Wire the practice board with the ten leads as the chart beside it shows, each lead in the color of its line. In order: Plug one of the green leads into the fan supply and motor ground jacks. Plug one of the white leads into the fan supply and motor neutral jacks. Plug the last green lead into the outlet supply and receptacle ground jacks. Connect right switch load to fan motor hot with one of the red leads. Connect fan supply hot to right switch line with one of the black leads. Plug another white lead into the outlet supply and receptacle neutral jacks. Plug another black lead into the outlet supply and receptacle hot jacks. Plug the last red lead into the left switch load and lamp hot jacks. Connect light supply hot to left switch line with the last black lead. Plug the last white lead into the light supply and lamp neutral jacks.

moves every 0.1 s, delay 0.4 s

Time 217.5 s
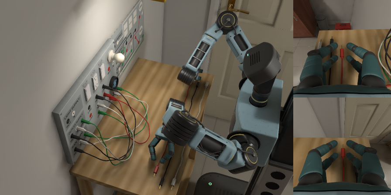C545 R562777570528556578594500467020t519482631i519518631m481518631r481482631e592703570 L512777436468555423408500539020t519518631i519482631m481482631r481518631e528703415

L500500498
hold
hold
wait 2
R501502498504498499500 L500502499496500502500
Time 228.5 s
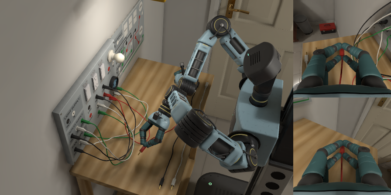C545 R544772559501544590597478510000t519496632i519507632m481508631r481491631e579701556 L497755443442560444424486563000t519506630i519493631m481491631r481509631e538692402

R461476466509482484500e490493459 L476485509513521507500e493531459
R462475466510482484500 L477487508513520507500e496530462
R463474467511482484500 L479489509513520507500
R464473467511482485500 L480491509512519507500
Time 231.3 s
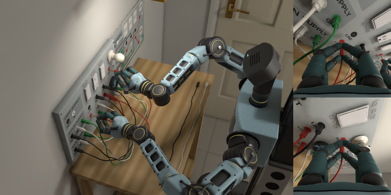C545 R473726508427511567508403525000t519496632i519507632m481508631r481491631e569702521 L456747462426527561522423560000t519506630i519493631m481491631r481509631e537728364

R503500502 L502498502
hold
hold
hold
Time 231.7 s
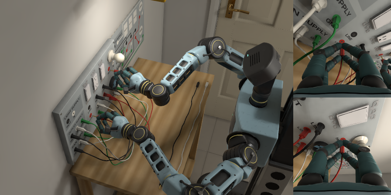C545 R473726508427511567508403525000t519496632i519507632m481508631r481491631e569702521 L456747462426527561522423560000t519506630i519493631m481491631r481509631e537728364

hold
hold
hold
hold
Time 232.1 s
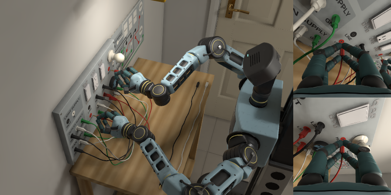C545 R473726508427511567508403525000t519496632i519507632m481508631r481491631e569702522 L456746463426527561522423560000t519506630i519493631m481491631r481509631e537728364

hold
hold
hold
hold
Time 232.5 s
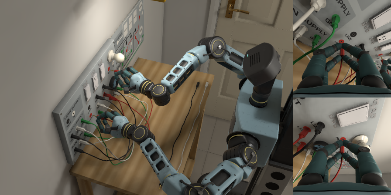C545 R473726508427511567508403525000t519496632i519507632m481508631r481491631e569702522 L456746463426527561522423560000t519506630i519493631m481491631r481509631e537728364

hold
hold
hold
hold
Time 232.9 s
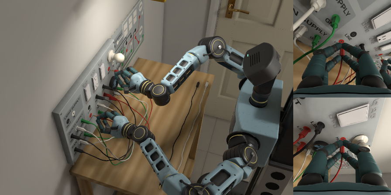C545 R473726508427511567508403525000t519496632i519507632m481508631r481491631e569702522 L456746463426527561522423560000t519506630i519493631m481491631r481509631e537728364

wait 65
R499498503 L499501501
R497497505 L496502502
R496497506 L495502503
R496498505 L494501503
R495499504 L495500503
R495499503 L495499503
R495499502 L495498502
R495498501 L496498502
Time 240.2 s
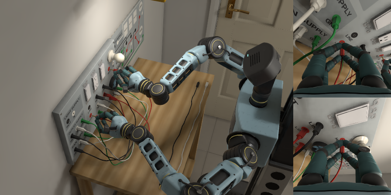C545 R472725510427511567508403525000t519496632i519507632m481508631r481491631e568702522 L454747464426527561522424560000t519506630i519493631m481491631r481509631e536728365

R496498501 L496498502
R496499501e494508501 L496499501
R495500503e493509504 L495499502
R494500504e493510505 L494500502
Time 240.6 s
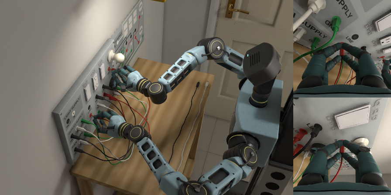C545 R470725510427511567508403525000t519496632i519507632m481508631r481491631e568703521 L453747464426527561522423560000t519506630i519493631m481491631r481509631e535727366

hold
hold
hold
L499500502
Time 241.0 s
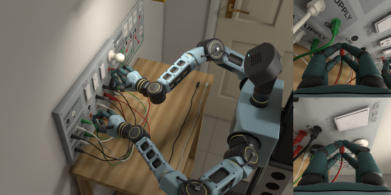C545 R469725510427511567508403525000t519496632i519507632m481508631r481491631e566705522 L452746464426527561522423560000t519506630i519493631m481491630r481509631e535727367

hold
hold
hold
hold
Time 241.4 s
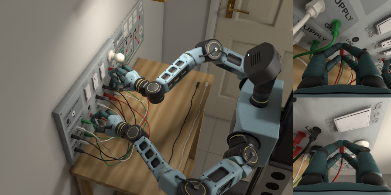C545 R468725510427511567508403525000t519496632i519507632m481508631r481491631e566706522 L451747464426527561522423560000t519506630i519493631m481491631r481509630e534726367

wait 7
R496502503 L496501503
R492503505 L493502505
R489504506 L490503506
R487505507 L488504507
R485505509 L485505507
R484506510r500507498 L484506507r500494498
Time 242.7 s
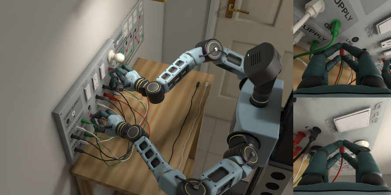C545 R468725510427511567508403525000t519496632i519507632m481508631r481491631e565707522 L451747465426527561522423560000t519506630i519493631m481491631r481509630e534726368

L484506507
hold
hold
R488505508
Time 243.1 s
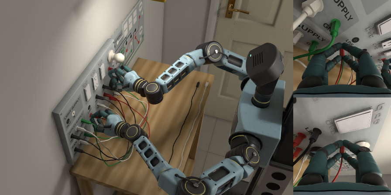C545 R467725510427511568508403525000t519496632i519507632m481507630r481491630e564709521 L450747465426527562523423560000t519506630i519493631m481491630r481509630e532726370

hold
Lm500505499
R490505508 L489504506
R495502505 L495501502
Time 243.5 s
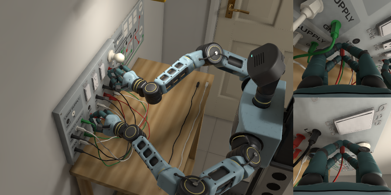C545 R466725511427511568508403524000t519496632i519507632m481508630r481491630e564710521 L449747465426526562523423560000t519506630i519493631m481491630r481509630e532726371

R502498502r500506498 L501498499t500496499
R504498501t500502498i500494497m500497499r500503499 L504498498t500500499i500502498m500502499r500497499
R505498501t500494499i500502498m500503500r500497500 L505498499t500506500i500496500m500497500r500503500
R507498500t500489499i500508499m500507501r500493501 L506498499t500510501i500491501m500493501r500506501
R510498499t500490500i500509499m500508501r500493501 L509498498t500509501i500491501m500493501r500507501
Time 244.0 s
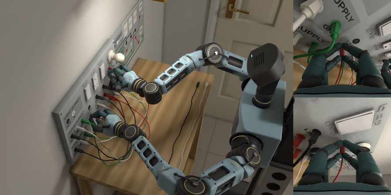C545 R466725511427511568508403524000t519496632i519507632m481508630r481491630e564709521 L449747465426527562523423560000t519506630i519493631m481491630r481509630e532726370

R522499496t500493500m500507501r500494501 L515497494r500506501
R535501493m500503500r500497500 L522496490500499500500r500503501
R549505497498502502500 L528497487499497499500m500499500r500501500
R558510504496506505500 L533498486497494497500
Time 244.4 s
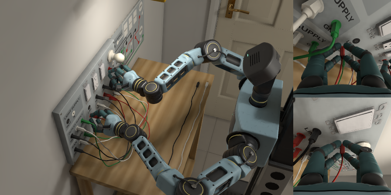C545 R467725511427511567508403525009t519487631i519512631m481513631r481487631e565706522 L450747465426527561522424561011t519514631i519487631m481486631r481513631e533727368

R561514514493510509500 L534500486494489495500
R560516521491515512500t500498500i500502500m500502500r500498500e511488512 L533501487491485493500t500502500i500498500m500498500r500502500
R556518525490517514500e513485502 L532503487490482492500
R553519528489519516500e516481492 L532504487489480491500
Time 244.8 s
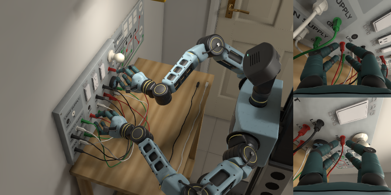C545 R479727509427511568510404526016t519484631i519516631m481516631r481484631e569701527 L457746461424528559520424562016t519516631i519484631m481484631r481516631e538729363

R551520529489520516500e517480487 L531505487489480491500
R549520530488520516500e517482485 L531505487489479491500
R548520531488520516500e515486488 L530506487489480491500
R546520531488520517500e513489490 L529507487488480491500
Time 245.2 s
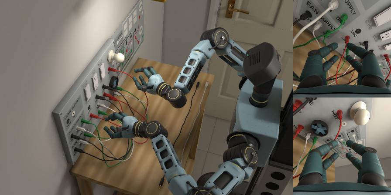C545 R497732516436509577527409533019t519482631i519518631m481518631r481482631e574696529 L467748456418539543503429570020t519518631i519482631m481482631r481518631e540728362

R545521531489520517500e510491493 L529507487488480491500
R544521530489520517500e509492493 L529508486488480491500
R543521530489520516500e509492494 L529509486489480492500
R542521529489521516500e506495500 L528509485489480492500
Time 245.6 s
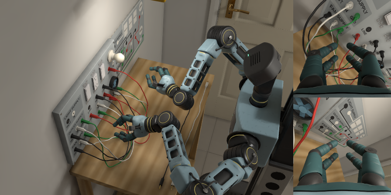C545 R514739526453509588552422536020t519482631i519518631m481518631r481482631e579691526 L477750451416551517478439576020t519518631i519482631m481482631r481518631e537722366

R541521528489521516500e503498506 L528510485489480492500
R541521527489520516500 L528511485489480492500
R540522526489520516500 L528512485489481492500
R539522525489520516500 L529512485488481492500e493482527
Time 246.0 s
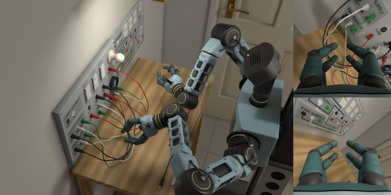C545 R525745534467512594569435532020t519482631i519518631m481518631r481482631e582688524 L484753446419559496460449576020t519518631i519482631m481482631r481518631e534716372

R538522524489520516500 L528513484488481493500e496479527
R537522523489520516500 L528513483488481493500e499477528
R536522522489521516500 L528514483489482493500e501478527
R535522520489521516500 L528515482489482493500e502479526
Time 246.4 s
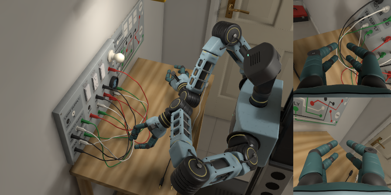C545 R539753543486520597586453522020t519482631i519518631m481518631r481482631e583688528 L494757440428564471439464571020t519518631i519482631m481482631r481518631e532711380

R534522518489520516500 L527516482489482493500e502480526
R533522516489520516500 L526517481489482493500e502482526
R532522514489520515500 L526518481489483493500e502485526
R530522513489520515500e508504529 L526519480489483493500e499492523
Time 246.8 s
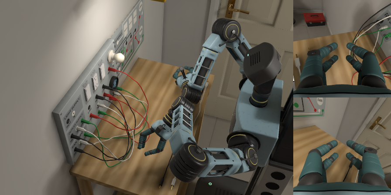C545 R550760550503530595595471507020t519482631i519518631m481518631r481482631e583688535 L502762434440564451425476561020t519518631i519482631m481482631r481518631e532704387

R528522511489520515500e509505530 L525520481490484493500e494499520
R526523509488519514500 L523521481490484493500
R521524507490517513500 L519523483491486493500
R516523505491514510500 L515524485493489495500
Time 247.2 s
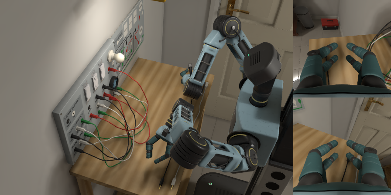C545 R560767554516542589599487489020t519482631i519518631m481518631r481482631e586688542 L510768428455561435414488549020t519518631i519482631m481482631r481518631e533700395

R510517503494510507500 L510518490495493496500
L506510494
R503504500 L503504497499498499500
hold
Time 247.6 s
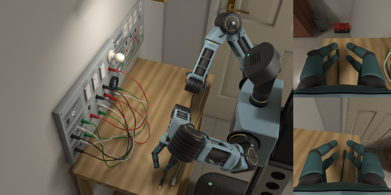C545 R566774556524553582596498474020t519482631i519518631m481518631r481482631e588690550 L516774423468557424407497538020t519518631i519482631m481482631r481518631e530702400

hold
hold
hold
hold
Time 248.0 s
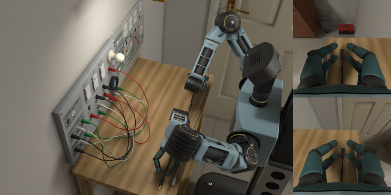C545 R567777556526556579595500469020t519482631i519518631m481518631r481482631e588691552 L517777421471556422406500535020t519518631i519482631m481482631r481518631e528703401

hold
R500500499
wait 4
R501502499504500499500 L500502500496500502500
R501505498508500498500t500501500i500499500m500499500r500501500 L500505500492500503500t500499500i500501500m500501500r500499500e497499524
R501508497511500497500t500504498i500494498m500495498r500506498 L500509500489500504500t500496498i500506498m500506498r500494498e496500532
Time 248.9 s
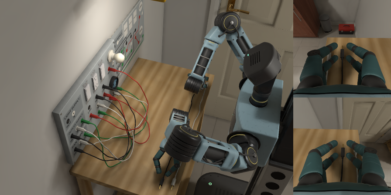C545 R567777556526556579595500469020t519482631i519518631m481518631r481482631e588691551 L517777421471556422406500534020t519518631i519482631m481482631r481518631e528703401

R501511497512500496500t500503500i500497500m500497500r500503500 L500511500489500504500t500497500i500504500m500504500r500496500
R501513497510500497500t500503499i500496499m500496499r500504499 L501513499491500504500t500497499i500505499m500504499r500495499
R502514497508500498500t500503500i500496499m500495499r500504499 L501513499493500503500t500497499i500505498m500504498r500495498
R502512498t500501500i500498500m500499500r500502500 L501512499495500502500t500499500i500502500m500502500r500498500
R501510499t500502500i500496499m500496499r500504499 L501511500t500497501i500503501m500502501r500497501
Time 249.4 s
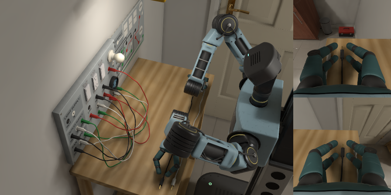C545 R567778555527549583595500469016t519484630i519516630m481516630r481484630e582693546 L517778421470549418406500534016t519516631i519484631m481484630r481516631e527703409

R501508500t500503501i500498501m500498501r500502501 L501508500
R501506500i500498501r500502501 L501506500t500496501i500503501m500502501r500497501
R501504500t500504500i500498501m500498501r500502501 L501504500t500495500i500504500m500504500r500496500
R501503500t500505500i500497501m500497501r500503501 Lt500495500i500505500m500505500r500495500
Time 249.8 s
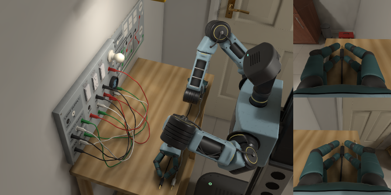C545 R567783555528541587595500469009t519487630i519512630m481513630r481488630e576697542 L517783421469541414406500534009t519513631i519488630m481488630r481512630e525706415

Rt500505500i500496500m500496500r500504500 Lt500494500i500505500m500499500r500500499
Rt500504500i500495500m500501500r500499500 Lt500498499i500504498m500505498r500494498
Rt500501500i500499500m500498500r500503499 Lt500497498i500505497m500506497r500492497
R501503501t500503498i500494497m500493497r500508497 L500501500t500496498i500506497m500507498
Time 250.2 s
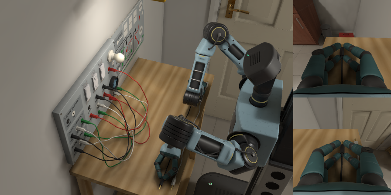C545 R567784555528541587595501469004t519490631i519510631m481510631r481489631e575698542 L517784421469540414406500534001t519509631i519491631m481489631r481510631e525707416

R501500501t500502499i500496498m500495499r500507498 L500498500
R501496501t500503498i500494497m500493497r500508497 L501495500i500507498m500508498r500490497
R500492500r500507497 L501491501t500496498e505491498
R501487499m500492497 L502486501m500508497e508487500
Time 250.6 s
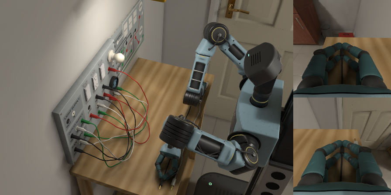C545 R567784555528540587595501469000t519494631i519508631m481510631r481489631e575698542 L517784421468540414406500534000t519507631i519494631m481490631r481510631e525707416

R501483497t500503499 L503483502e510483502
R501482497 L503482502e511483502
R500487498 L502487502e509487502
hold
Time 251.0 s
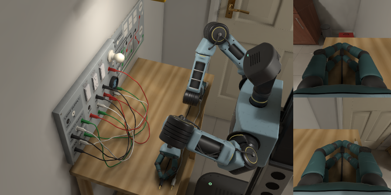C545 R567782555528541587595500469000t519494630i519507630m481510631r481491631e576697542 L517782421469541414406500534000t519506631i519494631m481490631r481509632e526705415

hold
hold
R501499499 L501499500
hold
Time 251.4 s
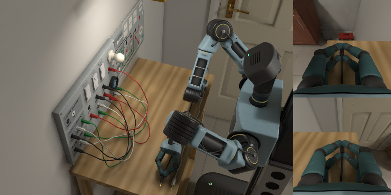C545 R567778554528541587595500469000t519494631i519507630m481509631r481491631e579694543 L517778422468541414406500534000t519506631i519494631m481490631r481509632e529701416

R501497499 L501497500
R499487496499498501500 L498489502502502500500
R496474491497496503500 L494479504504505499500
R491460484494492506500 L487468505507510498500
R485451477492488508500 L479460505509514498500
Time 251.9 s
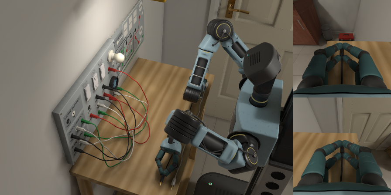C545 R567777554528541587595500469000t519494631i519507630m481509631r481491631e579694542 L517777422469540414406500534000t519506631i519494631m481490631r481509632e529701416

R479446471491484510500 L472456505509518498500
R472446466491481510500 L467455504509521498500
R466449461491479511500 L464456503508523498500
R462453458492478510500 L463457503506524498500
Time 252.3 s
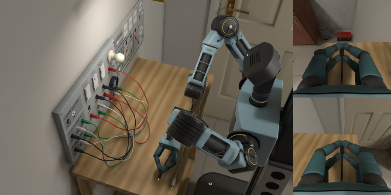C545 R564768550520547586597504475000t519494631i519507630m481509631r481491631e587688544 L513770423463546420409499542000t519506631i519494631m481490631r481509632e533696408

R459458456493478511500 L463459502505524499500
R457463455493478511500e504493487 L464461503504524500500e510514456
R455467454494477511500 L464463502503524501500e503524457
R453471453495477511500 L465464502503524502500e498532458
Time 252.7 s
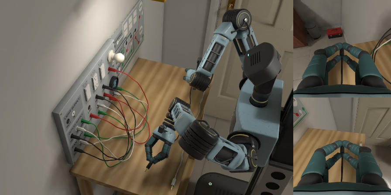C545 R554752539497556583599513495000t519494631i519507630m481509631r481491631e597683545 L502756425448555435421497561000t519506631i519494631m481490631r481509632e540693393

R451474452495477511500 L465466501502524502500e498533462
R449477452495477511500 L466467501502523503500e499533466
R449480453496477511500 L467469501502523504500e501531470
R448483453496477512500 L468470501502523504500e503529474
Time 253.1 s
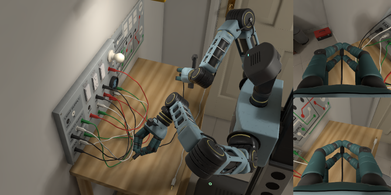C545 R539741525472560575596524517000t519494631i519507630m481509631r481491631e597681540 L490745426434558453439495579000t519506631i519494631m481490631r481509632e542699379

R447485453496477513500 L469471501502524505500e502530477
R446487453496477513500 L469472502501524505500e503527479
R446490454497478513500 L469473502502523506500
R445492454497478513500 L469474502502523506500
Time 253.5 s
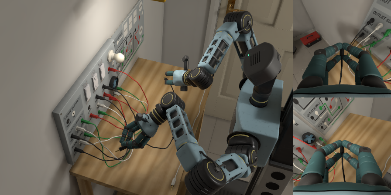C545 R522735510449558563586535537000t519494631i519507630m481509631r481491631e593682535 L479735427423557472460491591000t519506631i519494631m481490631r481509632e542708369

R444494455497478513500 L470475502502523506500
R443496456497477513500 L471477502503524507500
R442498458497477514500 L471478503503524507500
R441501460497478514500 L470479503504524507500
